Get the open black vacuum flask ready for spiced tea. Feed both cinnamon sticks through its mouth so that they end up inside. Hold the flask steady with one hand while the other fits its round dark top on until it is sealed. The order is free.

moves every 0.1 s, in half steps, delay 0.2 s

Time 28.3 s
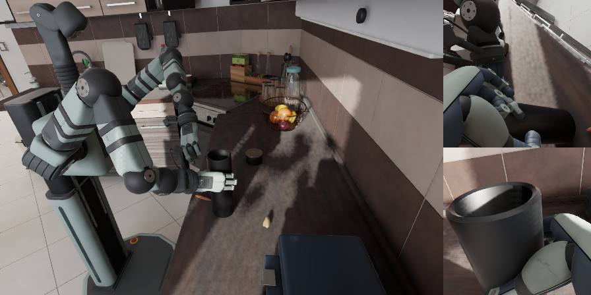C530 R490611401526553581595500469066t513495605i518573605m504575606r490573602e426534387 L469603415525596489501511599033t513492592i513430592m505463562r491466555e442541510

L481562517501528476500e513526511
L481560517502528474500e513528511
L481558517502526474500e513528509
L481554515503524478500e514528505
L483548513503522480500e514530505
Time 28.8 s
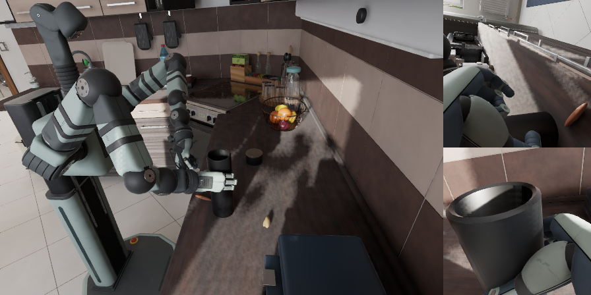C530 R490611401526553581595500469066t513495605i518573605m504575606r490573602e426534387 L465620419545587481530505595033t513492592i513430592m505463562r491466555e445547514

L485538511501516484500
L489528509501512488500
hold
L498504502
L498500500
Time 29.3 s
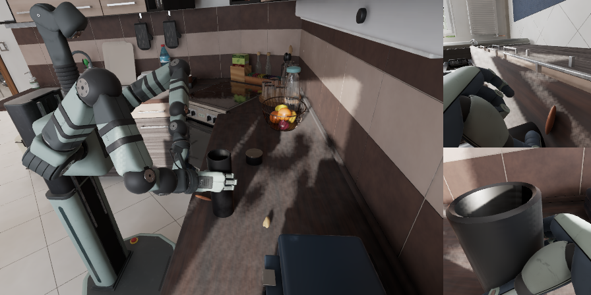C530 R490611401526553581595500469066t513495605i518573605m504575606r490573602e426534387 L462630422554580475544498590033t513492592i513430592m505463562r491466555e448553515

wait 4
L500498498
hold
hold
hold
L509518487500498500500t500496499i500503499
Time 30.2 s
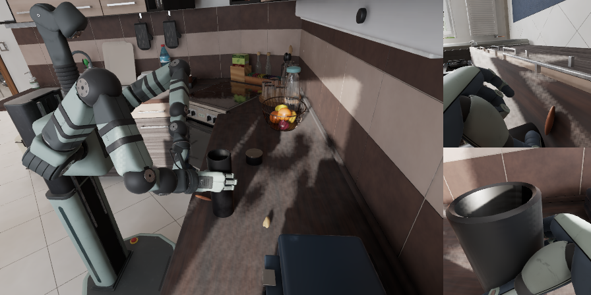C530 R490611401526553581595500469066t513495605i518573605m504575606r490573602e426534387 L462631421554580475545498589033t513492592i513430592m505463562r491466555e448553515

L520536473498494500500t501493498i501507499
L528548470498492500500t501490499i501510500
L530550472t500498499i500502499
L527544480500498498500t500496499i501503499m500500498r500500499
L523534487t499501500i500502500m500500501r500500501
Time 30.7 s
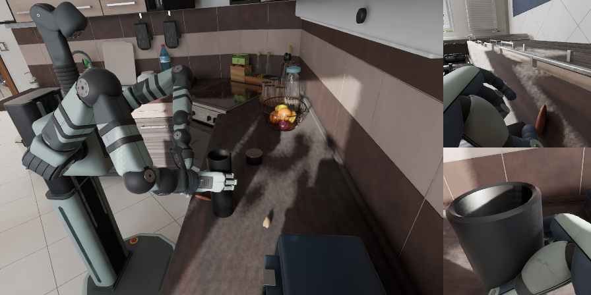C530 R490611401526553581595500469066t513495605i518573605m504575606r490573602e426534387 L467638416555580477541498591022t514485591i513437592m505463562r491466555e451558509

L512520495t500498500i500504500m500500501
Lt500498501m500500501r500500501
Lt501497500i500501501
Lt500499500i500502500r500500499
L500504504t501497499i501505499m500500498r500500498
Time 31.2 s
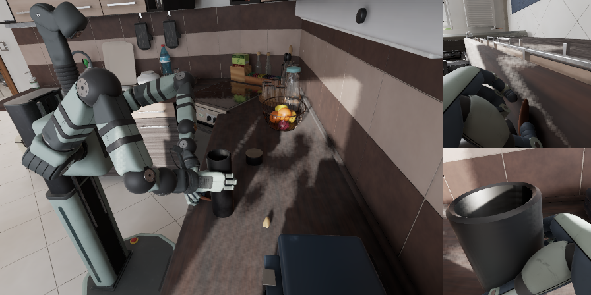C530 R490611401526553581595500469066t513495605i518573605m504575606r490573602e426534387 L470644413556580477541498591018t513483591i514440591m505463563r491466556e453564505

L500508504t500495498i501507498m500500497r500500497
L500512504
L498512504t501496499m500500497r500500498
Lt501499500i500500501m500500497r500500498
Lt501501501i500499502r500500498
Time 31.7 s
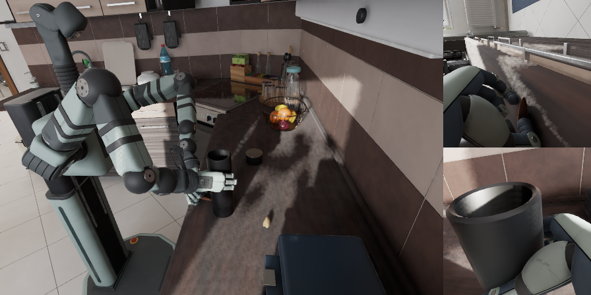C530 R490611401526553581595500469066t513495605i518573605m504575606r490573602e426534387 L471645413556579476541499591010t513477589i515445588m505463560r491466553e453564505

Li499498502m500500497r500500498
Li500500502m500500499r500499499
L498508506t501499501i500503502
L498506506t501497500i501505501m500499499r500499499
L500504506m500499498r500499498
Lt501496499i501505500
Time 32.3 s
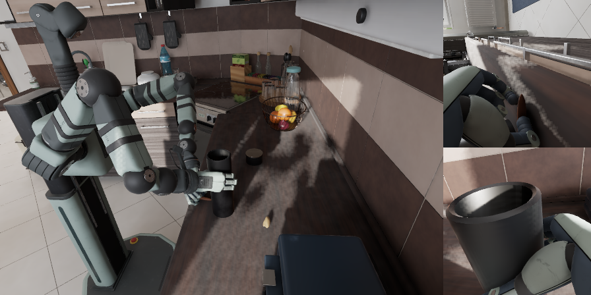C530 R490611401526553581595500469066t513495605i518573605m504575606r490573602e426534387 L471645413556579476541499591010t514477589i515445589m505463556r491466550e453564505

L500506504t501496499i501504500m500500498r500499498
Lr500499498
Lt501497500i500503501
Lt500497500i500503500
Lt500497500i500504500
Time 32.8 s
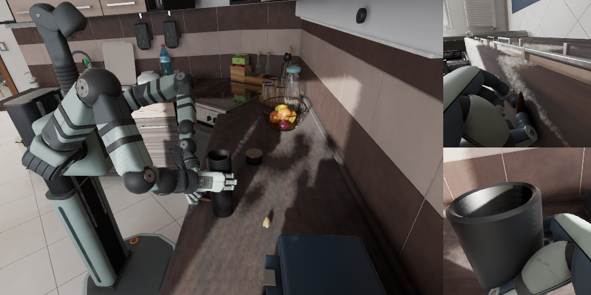C530 R490611401526553581595500469066t513495605i518573605m504575606r490573602e426534387 L471644413556579476541499591002t515472588i516452589m505462554r491464548e453564505

Lt501496499
Li501504500
hold
Lt501495499i501505499
hold
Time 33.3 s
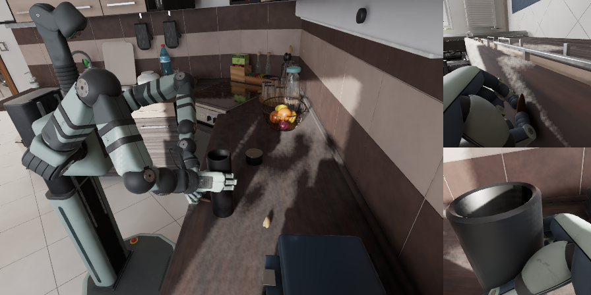C530 R490611401526553581595500469066t513495605i518573605m504575606r490573602e426534387 L470644413556579476541499591001t514471589i516453589m505463553r491464547e453564505

hold
hold
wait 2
L500488506502498500500
L500466506502496502500e494478508
L500442500500492508500e491470511
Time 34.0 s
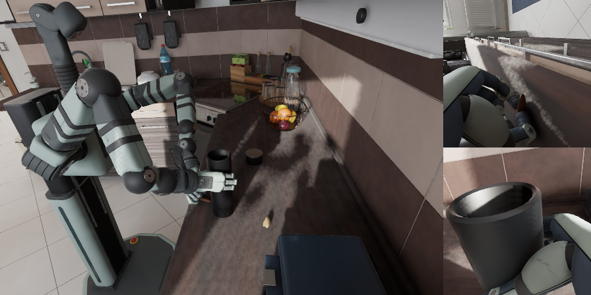C530 R490611401526553581595500469066t513495605i518573605m504575606r490573602e426534387 L470644413556579476541499591000t515471589i516453590m505463553r491464547e453564505

L498434500499488514500t501497498i500503499e487462509
L500426500497480520500t501498499i500502500m500500501r500501501e484456507
Rt500525502i500483499m499491499 L500420500497476524500m500500502r500501502e481456509
L502418500497474524500t500497499i500502499e482458507
L502418498498474526500i500503499r500500502e482460505
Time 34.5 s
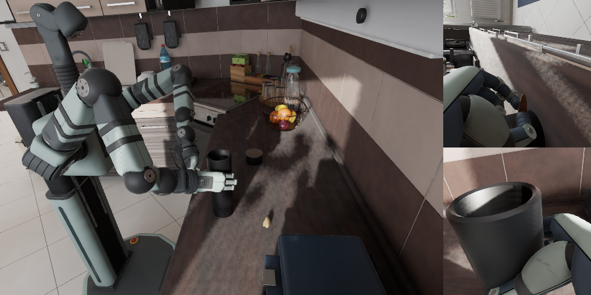C530 R490611401526553581595500469066t513495605i518573605m504575606r490573602e426534387 L471631414550585481532502595001t515471590i516453591m505463553r491464547e450555507

L502418498498474526500e482464503
L502416500496472526500
L502416500496472526500
L502418500496474526500
L500418500498474526500
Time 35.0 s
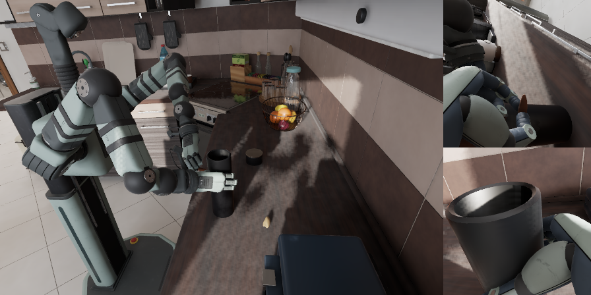C530 R490611401526553581595500469066t513495605i519573606m503575606r490573602e426534387 L471612414534593488510509599001t514471590i516453591m505463555r491465549e445545509

L502418500498474526500
L504422496496474526500
L508428494496474526500
L517440487496474526500
L528454476497474524500
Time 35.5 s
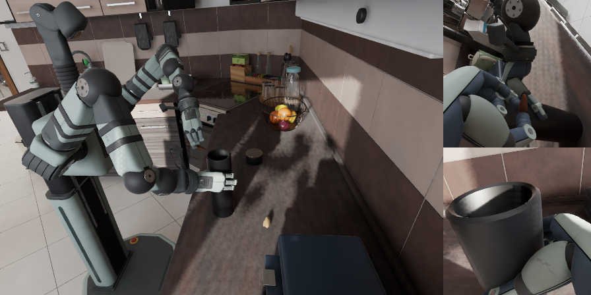C530 R490611401526553581595500469066t513495605i519573606m503575606r490573602e426534387 L471589413511599491481511598001t514471590i516453591m505463555r491465550e439536507

L538472464497474524500
L547484457496474526500
L549494455497476524500
L547498459499478520500
L536500468499482514500
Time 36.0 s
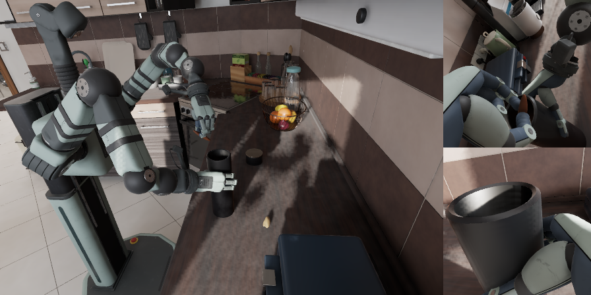C530 R490611401526553581595500469066t513495605i519573606m503575606r490573602e426534387 L477578407492599489459507591001t514471590i516453591m505463555r491465550e439535494

L523498477497488510500
L513498491
L504498498
hold
hold
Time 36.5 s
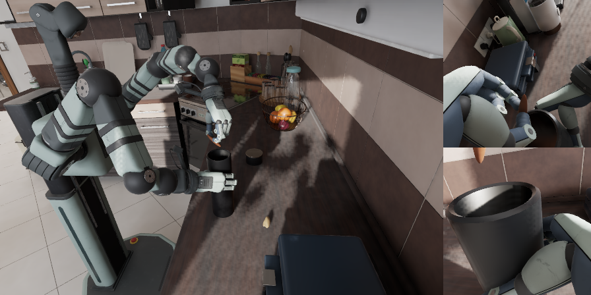C530 R490611401526553581595500469066t513495605i519573606m503575606r490573602e426533387 L487578398479597486444500583001t514471590i516453591m505463555r491465550e438540479

L498500504500498500500
hold
L498508504
L498524502
Rt499525502i498482498m501491499 L500540502
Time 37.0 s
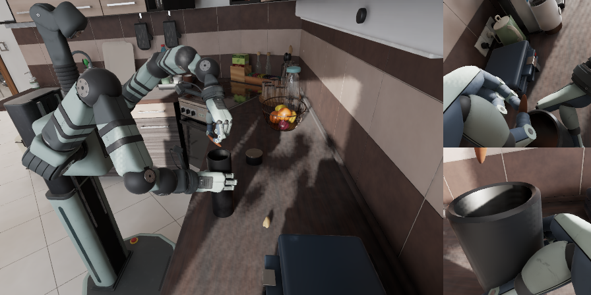C530 R490611401526553581595500469066t513495605i519573606m503575606r490573602e426534387 L487578398479597485444500583001t514471590i516453591m505463555r491465550e438540479

L500546504
L500544504500500502500
L498536504e516524503
L498526502
hold
